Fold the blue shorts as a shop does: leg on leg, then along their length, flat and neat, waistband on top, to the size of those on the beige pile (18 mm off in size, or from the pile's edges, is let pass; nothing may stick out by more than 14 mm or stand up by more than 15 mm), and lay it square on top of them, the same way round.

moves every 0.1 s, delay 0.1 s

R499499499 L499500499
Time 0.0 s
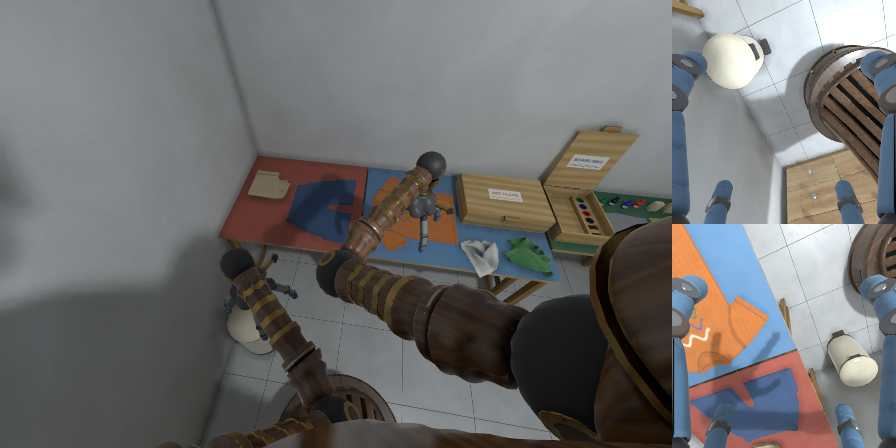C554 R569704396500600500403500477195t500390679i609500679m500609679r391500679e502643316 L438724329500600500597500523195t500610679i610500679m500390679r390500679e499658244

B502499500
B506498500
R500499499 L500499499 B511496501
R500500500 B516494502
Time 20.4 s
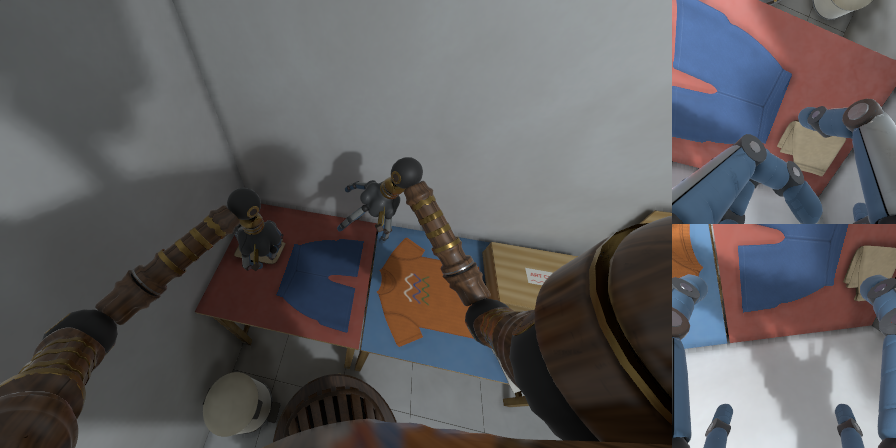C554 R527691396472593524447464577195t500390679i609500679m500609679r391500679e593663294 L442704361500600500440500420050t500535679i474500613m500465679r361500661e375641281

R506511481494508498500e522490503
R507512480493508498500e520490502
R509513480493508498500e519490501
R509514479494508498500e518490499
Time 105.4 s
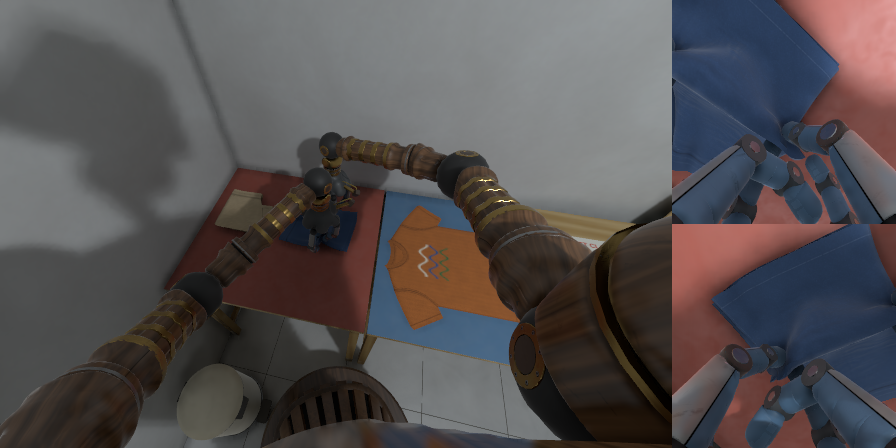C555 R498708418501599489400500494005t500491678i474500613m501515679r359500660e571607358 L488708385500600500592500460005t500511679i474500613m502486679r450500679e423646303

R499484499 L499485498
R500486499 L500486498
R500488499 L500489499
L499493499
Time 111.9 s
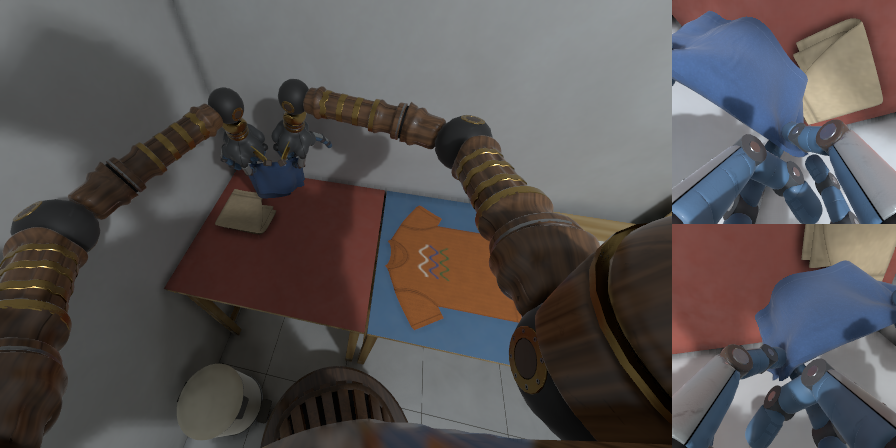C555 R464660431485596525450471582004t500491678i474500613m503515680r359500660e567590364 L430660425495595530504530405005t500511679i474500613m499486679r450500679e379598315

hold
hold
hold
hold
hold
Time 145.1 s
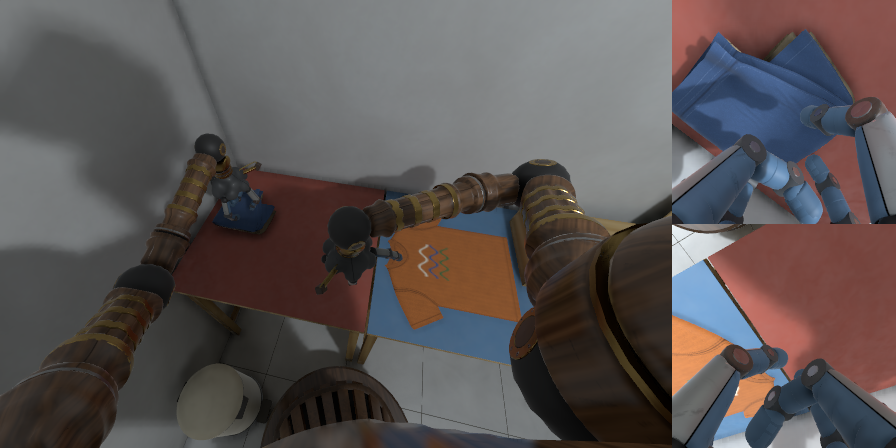C555 R510673336504598521485480597018t500492677i474500613m500530679r359500660e607604347 L412697413502600508598499479054t500537679i474500613m500463679r450500679e399637304

hold
Lt500495500r508500501
Lr507500502
Lr507500502
Lr508500501
Lr510500499
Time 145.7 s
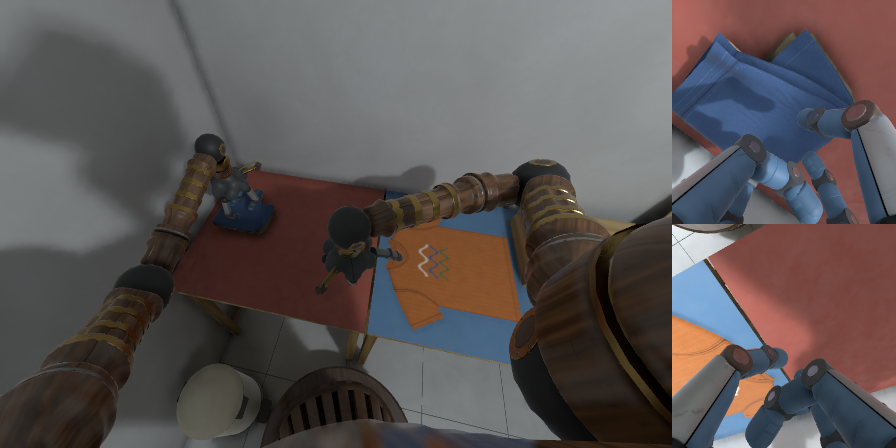C555 R510673336504598521485480597018t500492677i474500613m500530679r359500660e607604347 L412697414502600508598500479050t500532679i474500613m500463679r457500681e399637304

Lr511500498
Lr512500497
Lr511500497
Lr511500497
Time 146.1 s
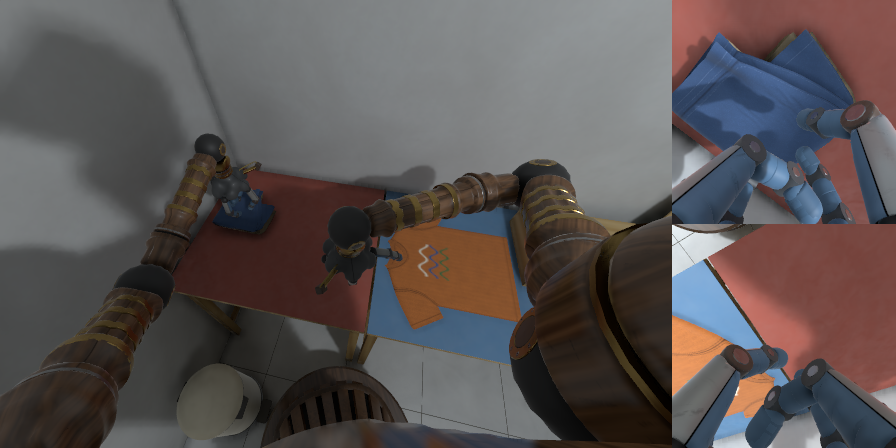C555 R510673336504598521485480597018t500492677i474500613m500530679r359500660e607604347 L412697413502600508598500479050t500532679i474500613m500463679r469500679e399637304

Lr511500497
Lr511500497
Lr511500496
L500499499501500500500r511500495
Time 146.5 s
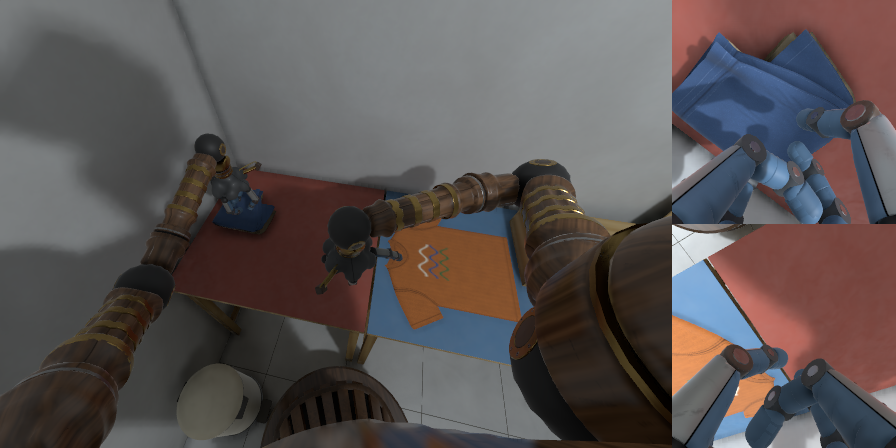C555 R510673336504598521485480597018t500492677i474500613m500530679r359500660e607604347 L412697413502600508598500479050t500532679i474500613m500463679r482500676e399637304

L499501504502500500500r511500495
L497502510503500500500r511500495
L496503514504500499500r511500495
L496504516504500499500r511500494
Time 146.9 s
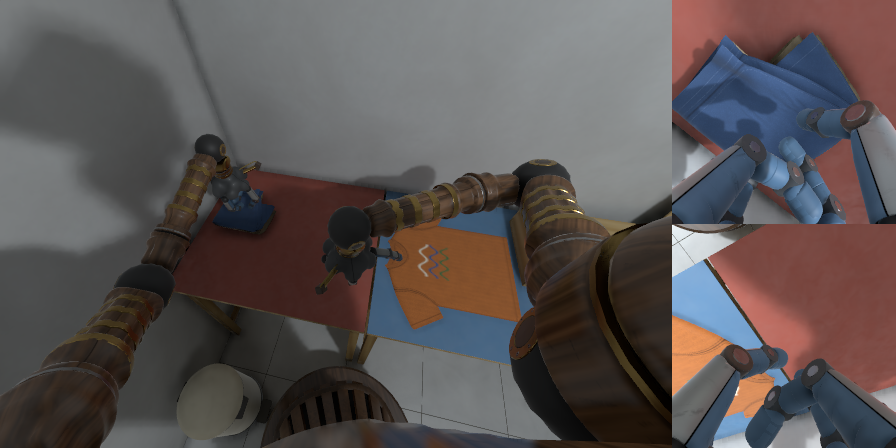C555 R510673336504598521485480597018t500492677i474500613m500530679r359500660e607604347 L411698416502599511598500479050t500532679i474500613m500463679r496500670e400636305

L495504518505500499500r510500494
L495504520506500499500r506500496
L495505521506500499500
L495505521506500499500
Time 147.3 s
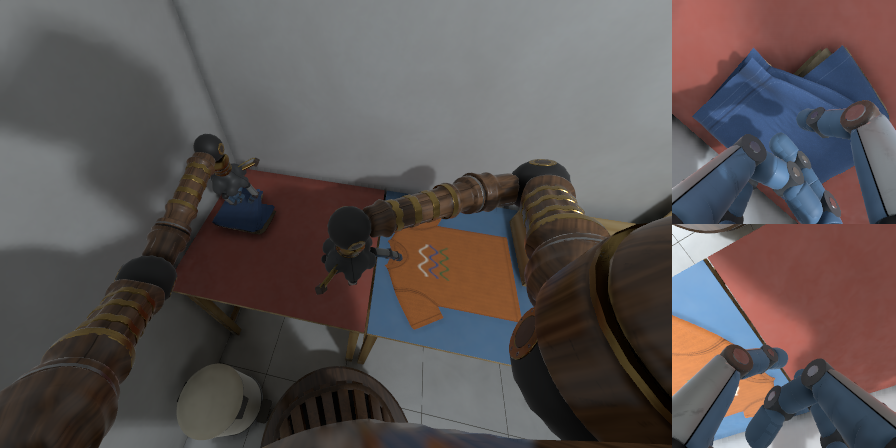C555 R510673336504598521485480597018t500492677i474500613m500530679r359500660e607604347 L410700425504598517598500479049t500532679i474500613m500463679r507500664e401633308

L494504521507500499500
L495504520507500499500
L495504518506500499500
L496504517505500499500
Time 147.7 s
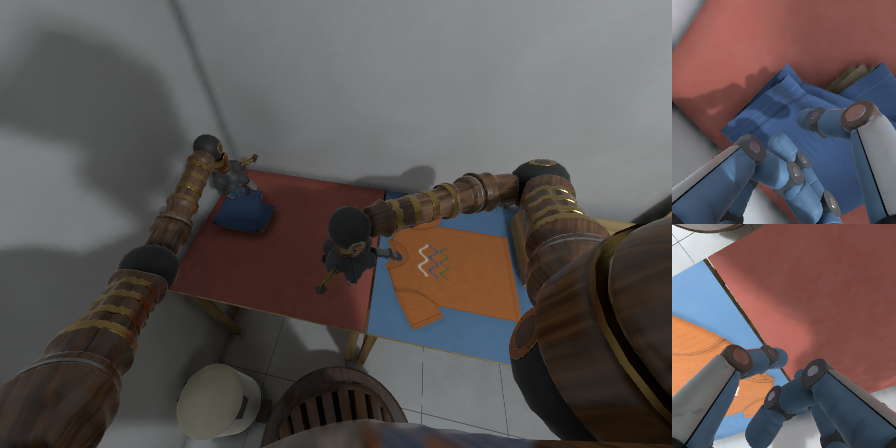C555 R510673336504598521485480597018t500492677i474500613m500530679r359500660e607604347 L407703435506597525598500479049t500532679i474500613m500463679r508500663e403629312

L497503515505500500500
L497502511504499500500
L498500506
hold
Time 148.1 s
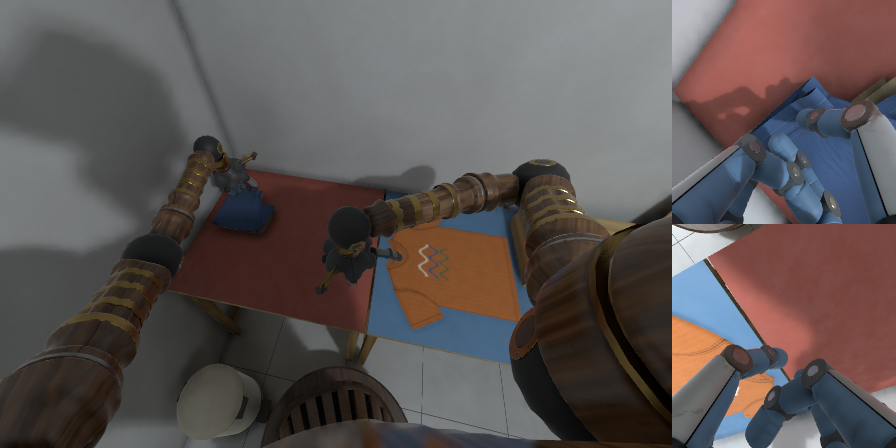C555 R510673336504598521485480597018t500492677i474500613m500530679r359500660e607604347 L406705442507595531598500479049t500532679i474500613m500463679r508500663e406625316

L500499498501500500500
hold
hold
L500502500
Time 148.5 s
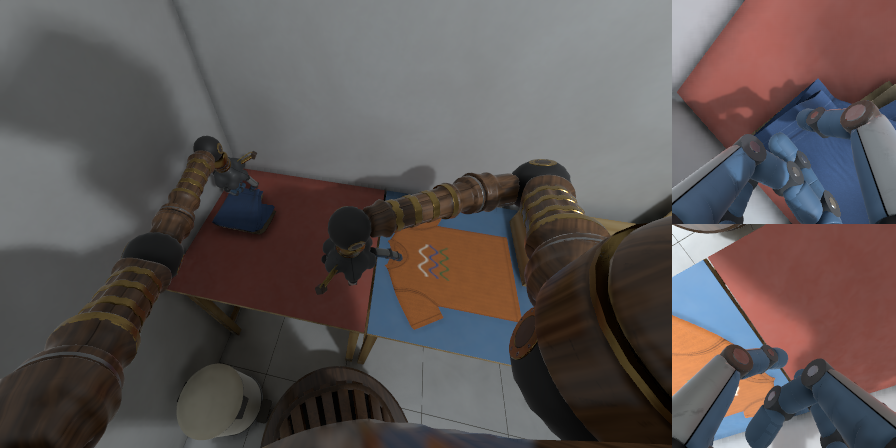C555 R510673336504598521485480597018t500492677i474500613m500530679r359500660e607604347 L406705443507595532598500479049t500532679i474500613m500463679r508500663e406625316

L500506501
L500507500
L501507499
L501505498
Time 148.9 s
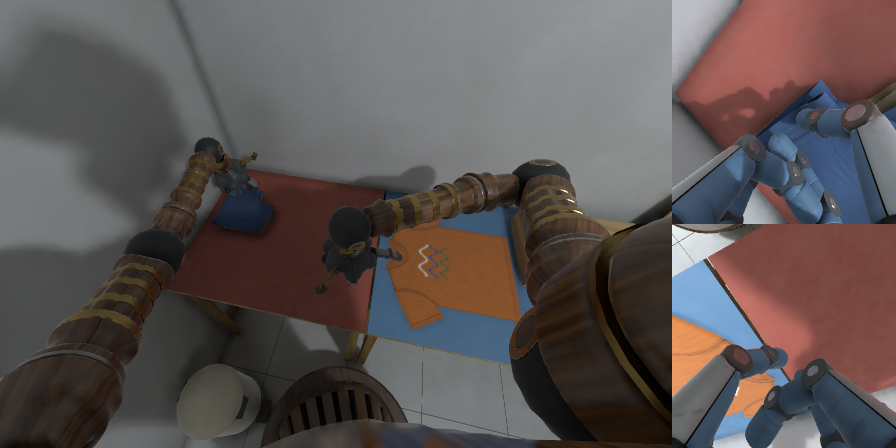C555 R510673336504598521485480597018t500492677i474500613m500530679r359500660e607604347 L406707444507595532598500479049t500532679i474500613m500463679r508500663e407623318

L500503498
L500501498
hold
hold
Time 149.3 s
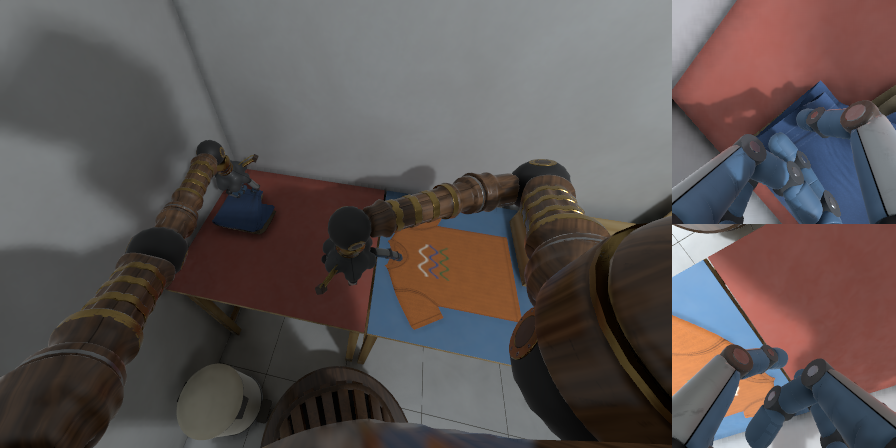C555 R510673336504598521485480597018t500492677i474500613m500530679r359500660e607604347 L406709444507595532598500479049t500532679i474500613m500463679r508500663e408623318

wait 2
L500499497
hold
L500500497
hold
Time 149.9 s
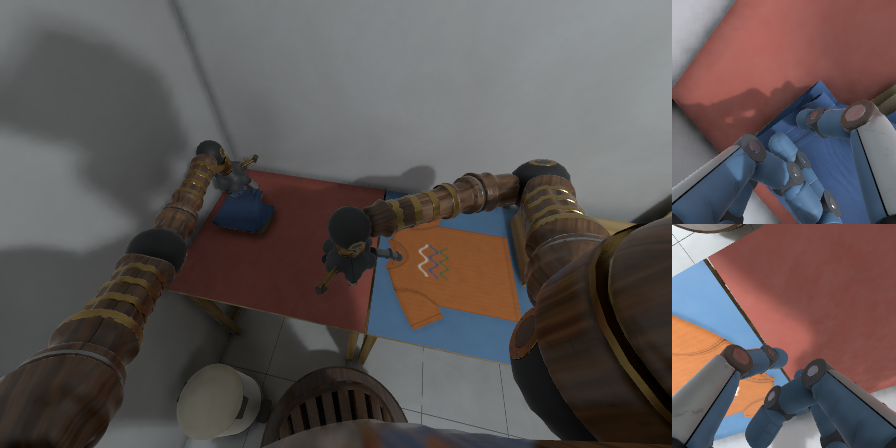C555 R510673336504598521485480597018t500492677i474500613m500530679r359500660e607604347 L406709444507595532598500479049t500532679i474500613m500463679r508500663e408623318

hold
L500500498
L500502498
hold
hold
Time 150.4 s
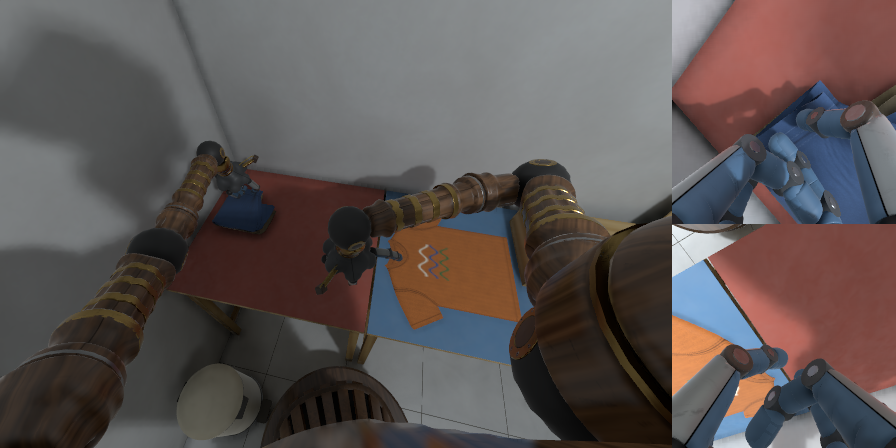C555 R510673336504598521485480597018t500492677i474500613m500530679r359500660e607604347 L406710444507594532598500479049t500532679i474500613m501463678r508500663e408623318

hold
hold
Lt500513500
hold
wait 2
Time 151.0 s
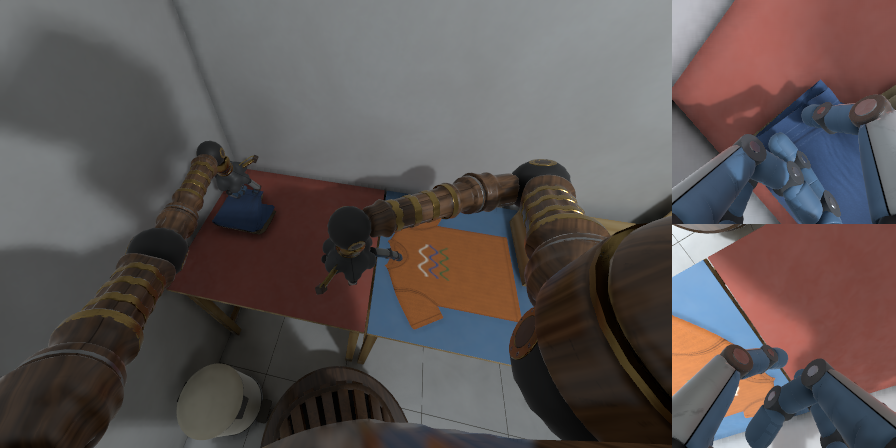C555 R510673336504598521485480597018t500492677i474500613m500530679r359500660e607604347 L406710444507594532598500480057t500541678i474500613m501464678r508500663e408623318

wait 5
Lt500518501
hold
hold
hold
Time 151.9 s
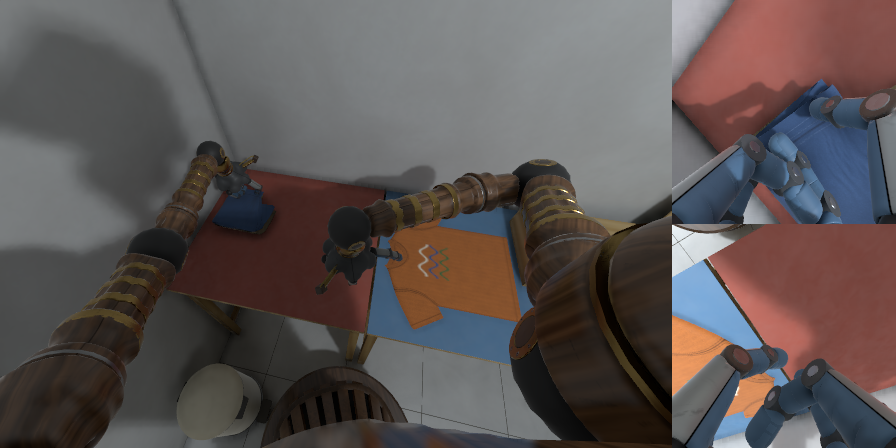C555 R510673336504598521485480597018t500492677i474500613m500530679r359500660e607604347 L406710444507594532598500479069t500553678i474500613m501465678r508500663e408623318

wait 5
L501501497
L501502497
hold
L501502498
hold
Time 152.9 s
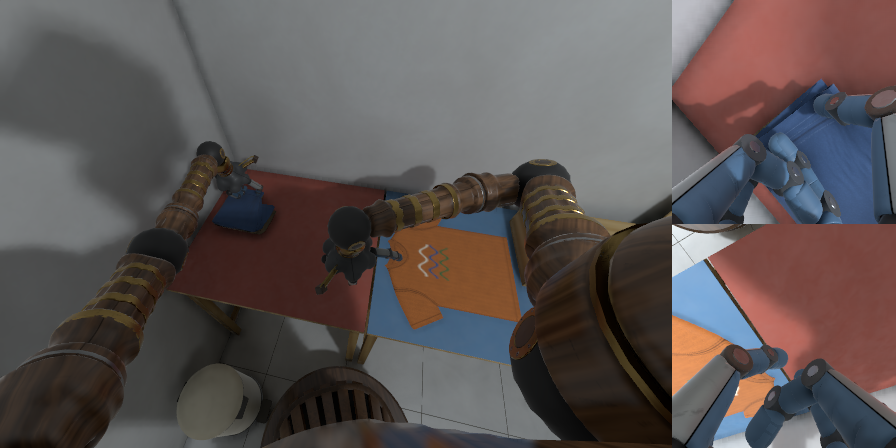C555 R510673336504598521485480597018t500492677i474500613m500530679r359500660e607604347 L406710444507594532598500480069t500555678i474500613m501466677r508500663e408623318

hold
hold
L501498497
L500494496
L500491497
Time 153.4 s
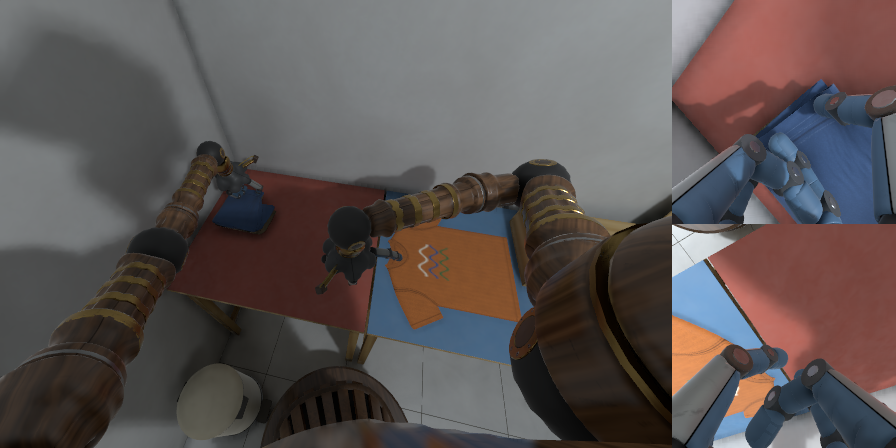C555 R510673336504598521485480597018t500492677i474500613m500530679r359500660e607604347 L406710444507594532598500479070t500556678i474500613m501466678r508500663e408623318

L500489498
L500489498e497494503
L500489496
L499488493500502500500
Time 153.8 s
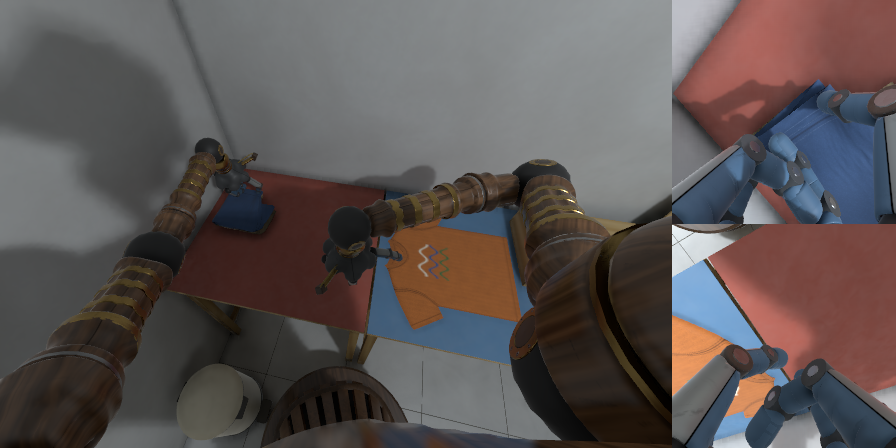C555 R510673336504598521485480597018t500492677i474500613m500530679r359500660e607604347 L406706443506595532598500479076t500560679i474500613m500463678r508500663e406624317

L499489488500504501500
L499487484501505501500
L499485480500505501500
L498483479500506502500
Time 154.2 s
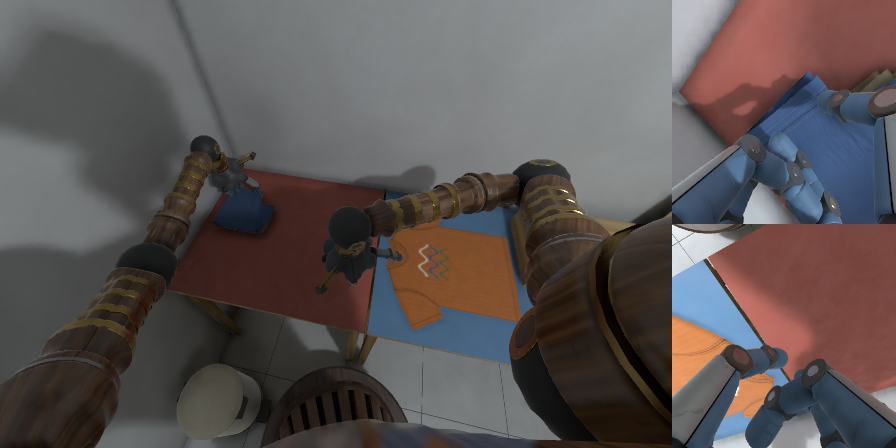C555 R510673336504598521485480597018t500492677i474500613m500530679r359500660e607604347 L406701439507594532597502475077t500560679i474500613m500463679r508500663e401630311

L499483479500507502500
L499483478500507502500
L499482478500506502500
L499484479500506502500
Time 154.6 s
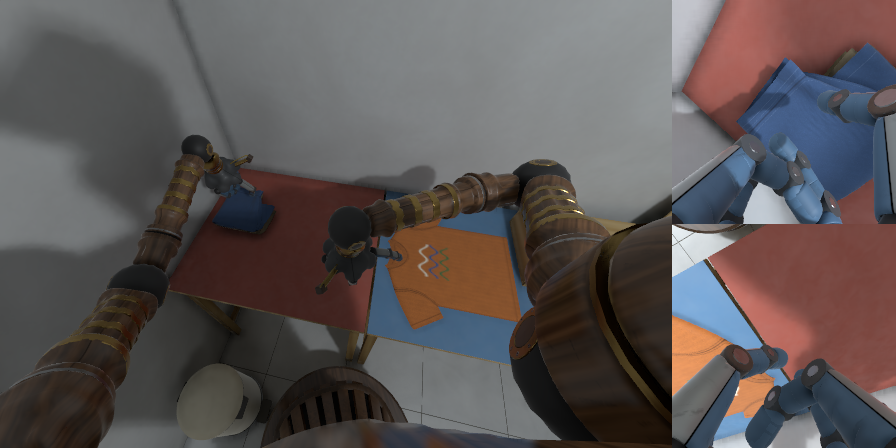C555 R510673336504598521485480597018t500492677i474500613m500530679r359500660e607604347 L405693429507594533593506464077t500560679i474500613m500463679r508500663e396638301

L499485481500506502500e490503491
L499487484499505501500
L499489487499504501500
L499494492
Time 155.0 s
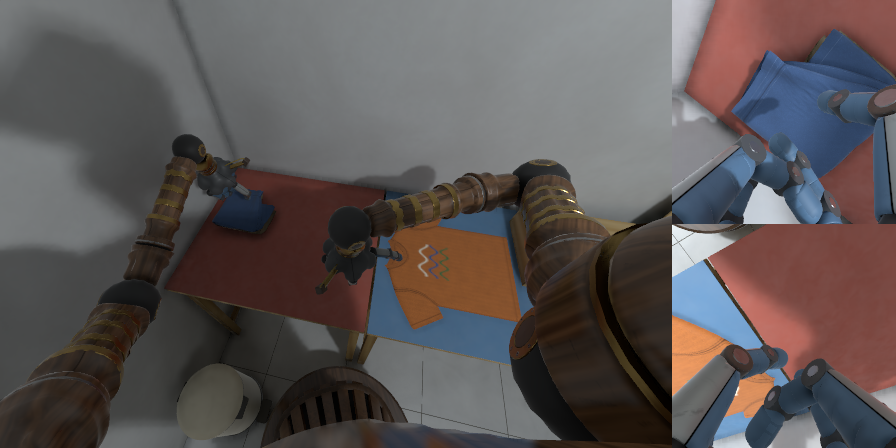C555 R510673336504598521485480597018t500492677i474500613m500530679r359500660e607604347 L405687422507594532590508458077t500560679i474500613m500463679r508500663e392640296

hold
L500499499
hold
hold
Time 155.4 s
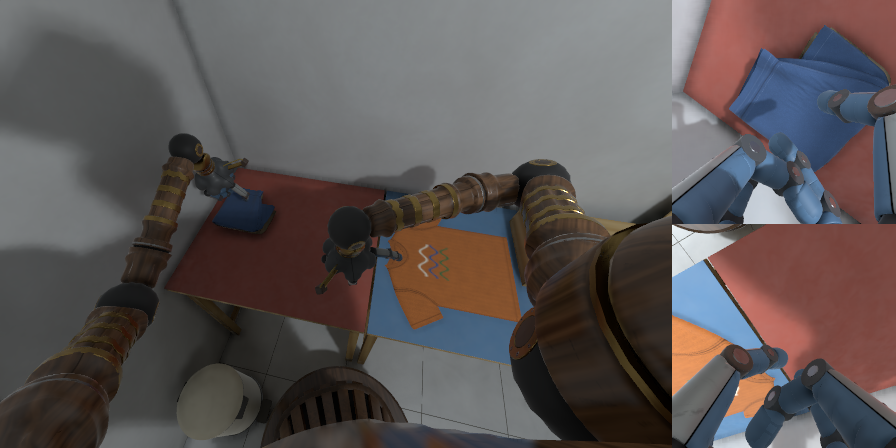C555 R510673336504598521485480597018t500492677i474500613m500530679r359500660e607604347 L405686420507595532589508456077t500560679i474500613m500463679r508500663e392641295

hold
L500499500
hold
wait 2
Lt500488503m500494500
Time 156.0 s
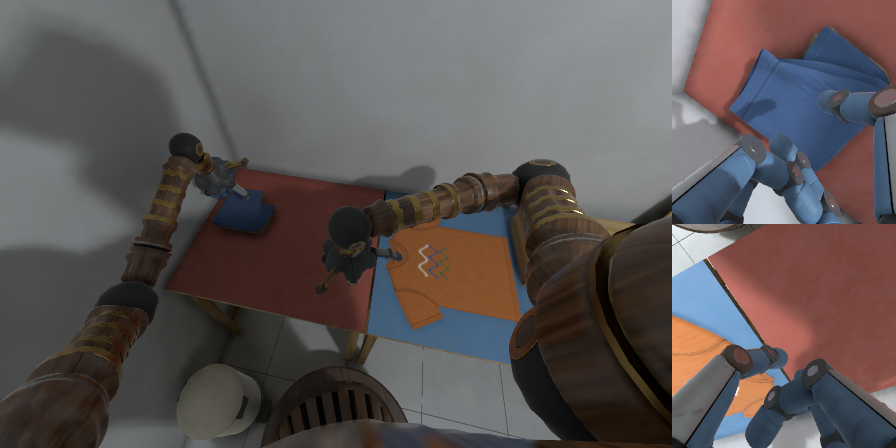C555 R510673336504598521485480597018t500492677i474500613m500530679r359500660e607604347 L405686420507595532589508456077t500560679i474500613m500463679r508500663e392641296

Lt500491504
Lt500489503
Lt500484500
Lt500482498
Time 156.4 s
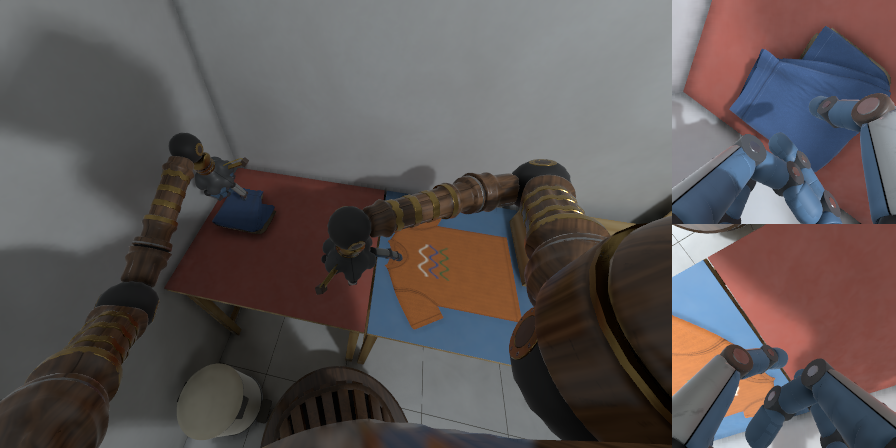C555 R510673336504598521485480597018t500492677i474500613m500530679r359500660e607604347 L405686420507595532589508456070t500548683i474500613m500458679r508500663e392641296

Lt500481496
Lt500487497
hold
hold
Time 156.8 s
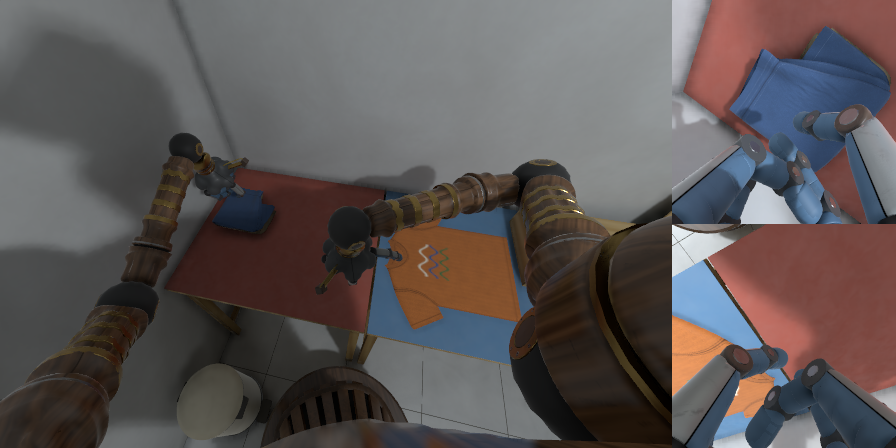C555 R510673336504598521485480597018t500492677i474500613m500530679r359500660e607604347 L405686420507595532589508456049t500526679i474500613m500458679r508500663e392641296

hold
L497501492503505502500
L495502484505509504500
L494503480505510504500
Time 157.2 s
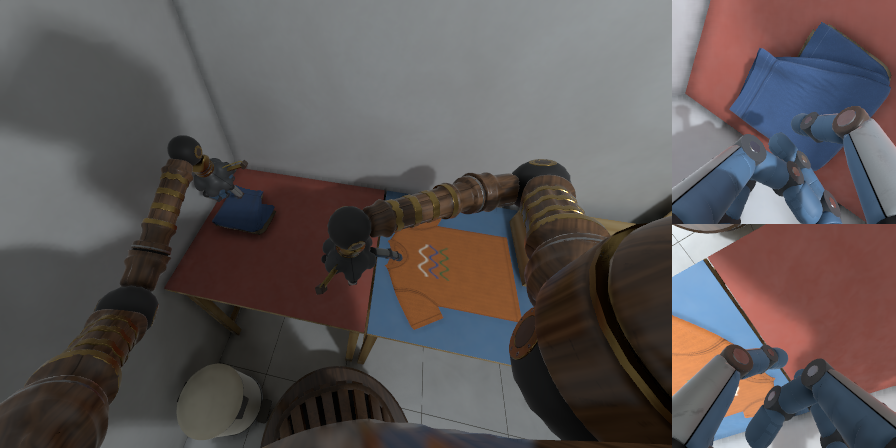C555 R510673336504598521485480597018t500492677i474500613m500530679r359500660e607604347 L404686418506594534587511452047t500524679i474500613m500458679r508500663e391642294

L494503481505510504500
L494503482505510504500
L495504482505510504500
L495503482505510504500
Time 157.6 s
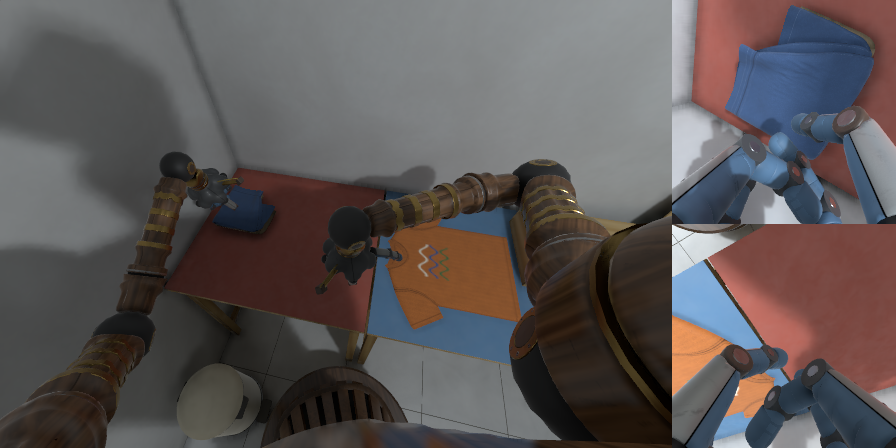C555 R510673336504598521485480597018t500492677i474500613m500530679r359500660e607604347 L401688411506591540578521440047t500524679i474500613m500458679r508500663e390650283

L495503482505510504500
L494503482505510504500
L494503482505510504500e500511477
L494503482505510504500e500510477
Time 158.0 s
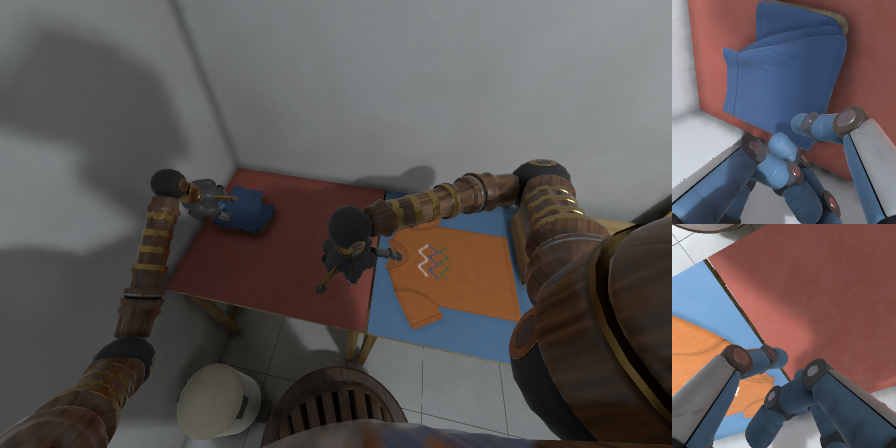C555 R510673337504598521485480597018t500492677i474500613m500530679r359500660e607604347 L399689403507588547566531431047t500524679i474500613m500458679r508500663e391656272

L494504482505510504500
L495504482505510504500
L495504482505510504500
L494503482505510504500
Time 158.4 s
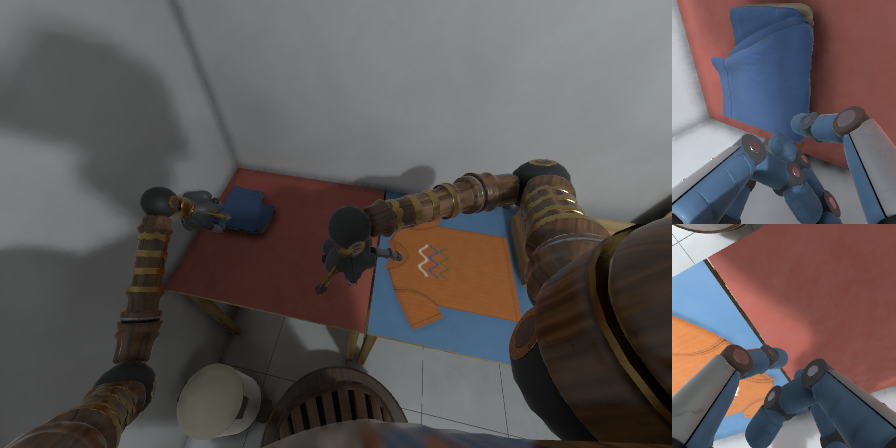C554 R510673337504598521485480597018t500492677i474500613m500530679r359500660e607604347 L396691396510585553552541425047t500524679i474500613m500458679r508500663e393662260

L494503483505510504500
L495504488505508504500
L497506492505506504500
L498507493505506505500
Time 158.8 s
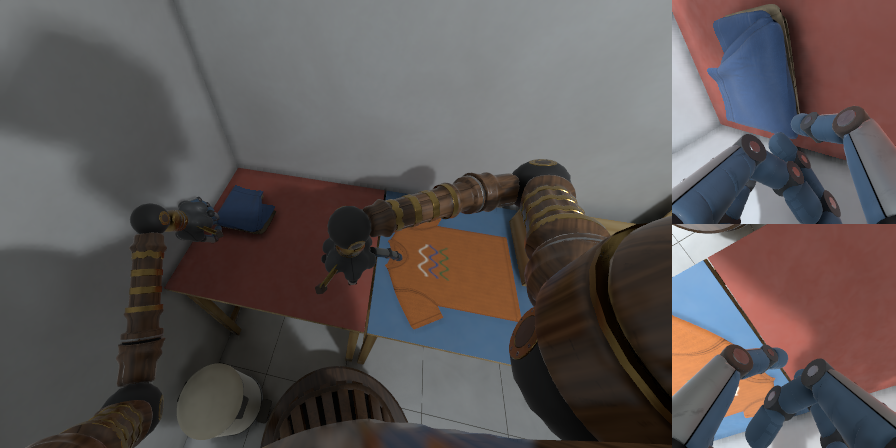C554 R510673337504598521485480597018t500492677i474500613m500530679r359500660e607604348 L394693390512581558539550423047t500524679i474500613m500458679r508500663e398667251

L497508492506507506500
L496509491507508507500
L495510491508508507500
L495510490509508508500
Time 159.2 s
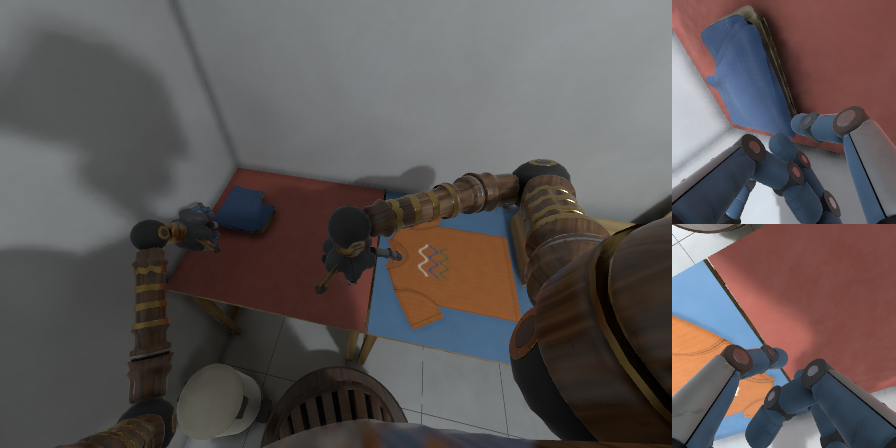C554 R510673337504598521485480597018t500492677i474500613m500530679r359500660e607604347 L392697387512576564525561424047t500524679i474500613m500458679r508500663e405671245

L495511490509509508500
L495511490509510508500
L494511490509509508500
L495511490508509508500
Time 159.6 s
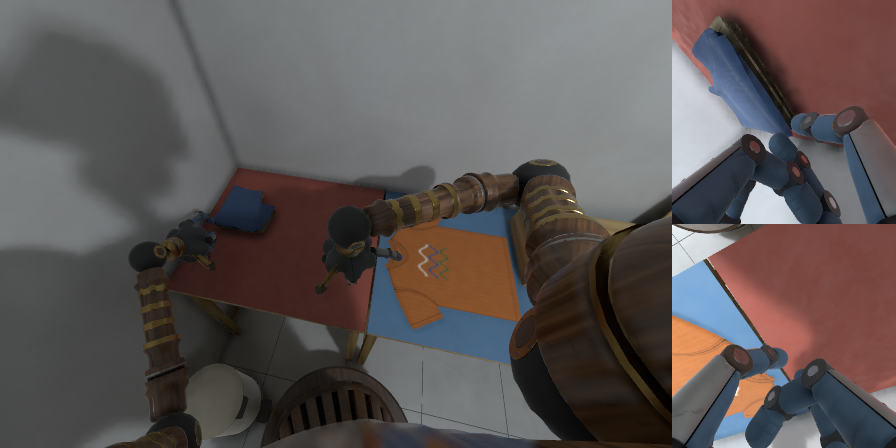C554 R509673337504598521485480597018t500492677i474500613m500530679r359500660e607604348 L390701384513567573506573432047t500524679i474500613m500458679r508500663e418675238

L495510491508509508500
L495509491508508507500
L496509492507507506500
L497508493505506506500
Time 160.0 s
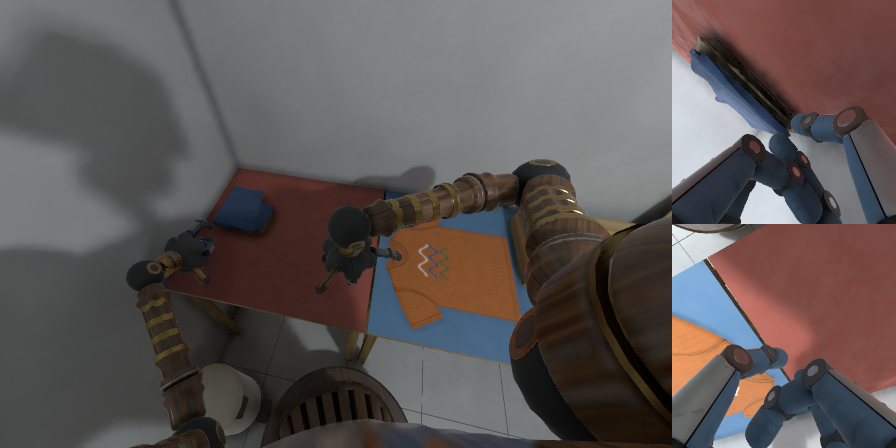C554 R509673337504598521485480597018t500492677i474500613m500530679r359500660e607604348 L387706380516559579490580442047t500524679i474500613m500458679r508500663e430676237

L497506494504505505500
L498503496503503502500
hold
hold
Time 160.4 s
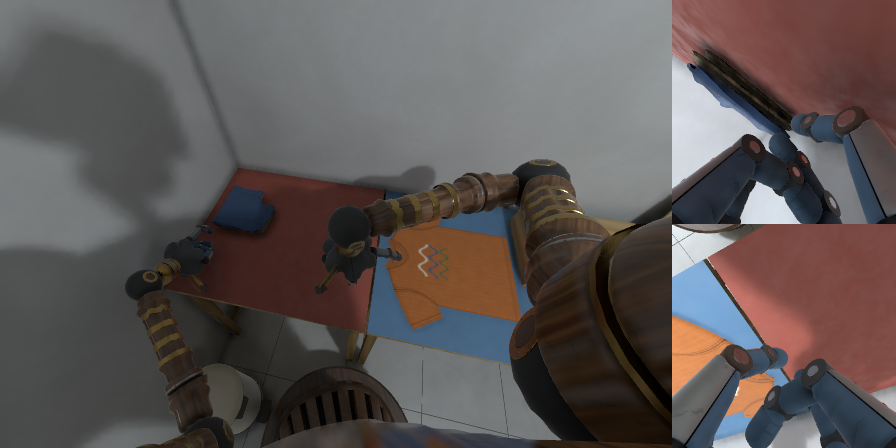C554 R509673337504598521485480597018t500492677i474500613m500530679r359500660e607604348 L387708379518556581482583447047t500524679i474500613m500458679r508500663e434677237

hold
L507491495497499500500
L513483491494499500500
L516480490492499501500
L516481489492499501500
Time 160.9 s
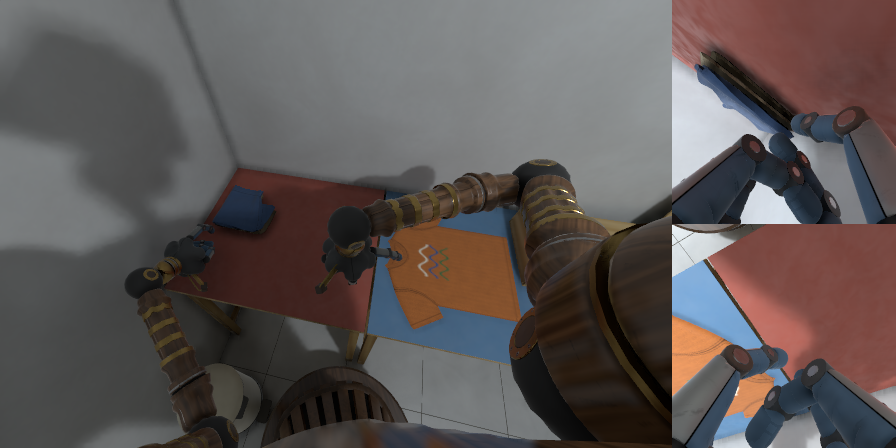C554 R510673337504598521485480597018t500492677i474500613m500530679r359500660e607604348 L389705377517559579482580443047t500524679i474500613m500458679r508500663e437677237

L516481489492499500500
L516481490492499500500
L515481490493499500500
L516481490493499499500
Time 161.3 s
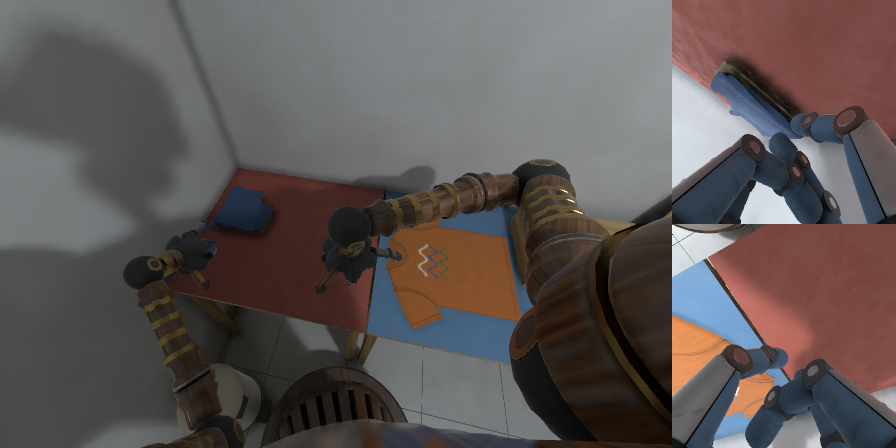C554 R509673337504598521485480597018t500492677i474500613m500530679r359500660e607604348 L396697372515569571482573434047t500524679i474500613m500458679r508500663e439677237

L516481490492499499500
L515482489492499500500
L514485490494500501500
L514489491495500501500
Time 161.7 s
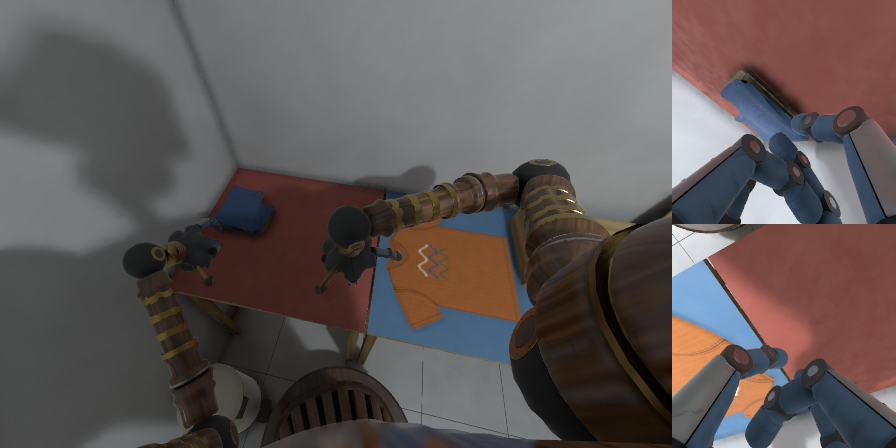C554 R509673337504598521485480597018t500492677i474500613m500530679r359500660e607604348 L403689368513576563484565426047t500524679i474500613m500458679r508500663e436677237

L517489490495500500500
L519488488495500501500
L521486487494501501500
L523486486493501501500e480499501
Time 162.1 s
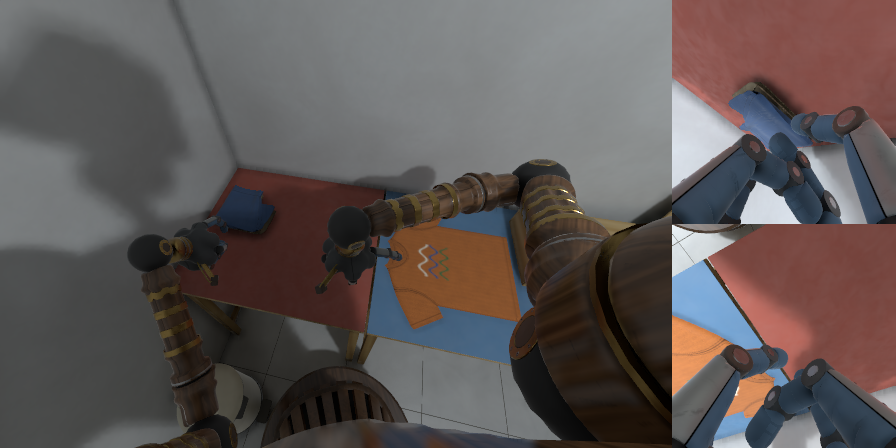C554 R509673337504598521485480597018t500492677i474500613m500530679r359500660e607604348 L410684363512581558483559421047t500524679i474500613m500458679r508500663e436677237

L522486485493500501500
L521486485493500501500
L522486486493501501500
L520488487494500501500
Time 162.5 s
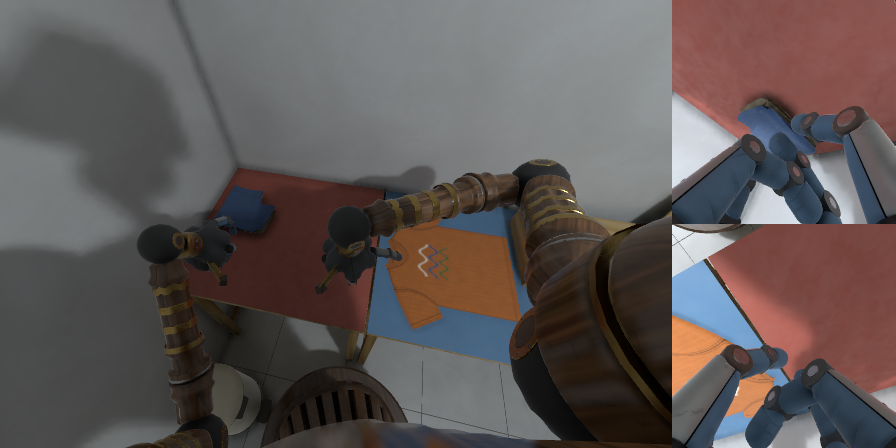C554 R509673337504598521485480597018t500492677i474500613m500530679r359500660e607604348 L420678357510586549482550415047t500524679i474500613m500458679r508500663e429676238

L517490489495500500500
L514492491496501500500
L508495495497501500500
hold
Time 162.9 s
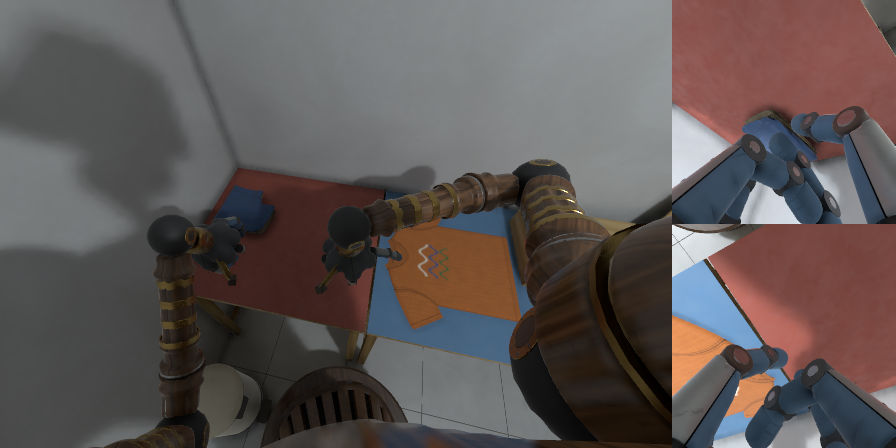C554 R509673337504598521485480597018t500492677i474500613m500530679r359500660e607604348 L427674352509590542481543412047t500524679i474500613m500458679r508500663e420675241

hold
hold
hold
hold
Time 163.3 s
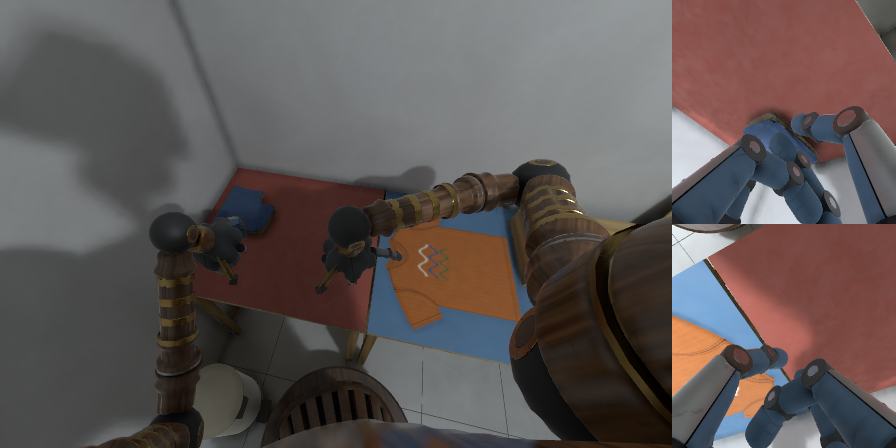C554 R509673337504598521485480597018t500492677i474500613m500530679r359500660e607604348 L428673352509591541481542411047t500524679i474500613m500458679r508500663e418674242

Lt500508500i541500557m500510500r466500514
Lt500513500i561500564m500505500r460500514
Lt500512499i560500550m500497500r461500511
Lt500514500i538500517m500488500r471500505
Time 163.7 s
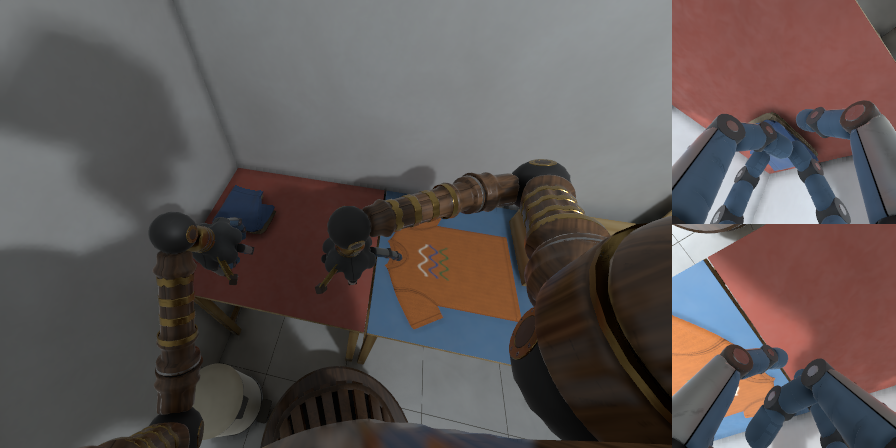C554 R509673337504598521485480597018t500492677i474500613m500530679r359500660e607604348 L428673352509591541481542411051t500534679i515500669m500463679r477500676e418674242

Lt500516500i525500505m500484500r479500502
Lt500518501i524500503m500482500r478500501
Lt500519500i524500501m500482500r477500500
Lt500520500i524500500m500482500r477500500
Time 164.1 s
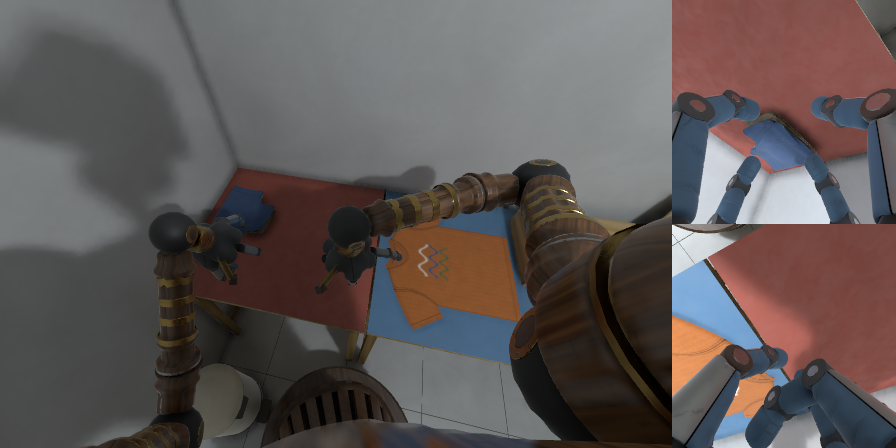C554 R509673337504598521485480597018t500492677i474500613m500530679r359500660e607604348 L428673352509591541481542411090t500554679i551500679m500444679r448500679e418674242

Lt500519500i522500500m500482500r479500500
Lt500518500i520500500m500482500r481500500
Rt500498500i502500506m500503499r506500504 Lt500517500i519500500m500481500r482500500
Rt500473501i544500557m500508500r577500524 Lt500515500i518500500m500482500r482500500
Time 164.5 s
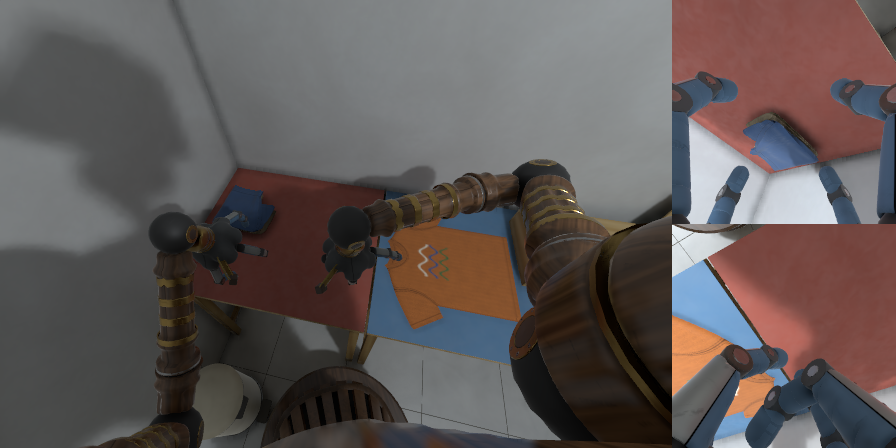C554 R509673337504598521485480597018t500492677i474500613m500530679r360500660e607604348 L428673352509591541481542411137t500579679i578500679m500422679r421500679e418674242

Rt500470502i562500561m500513500r594500518 Lt500517500i518500500m500482500r482500500
Rt500468502i560500546m500517500r573500507 Lt500516500i518500500m500485500r485500500
Rt500476500i550500518m500518500r523500497 Lt500516500i516500500m500487500r487500500
Rt500482499i528500506m500518500r496500497 Lt500509501m500490500r490500500
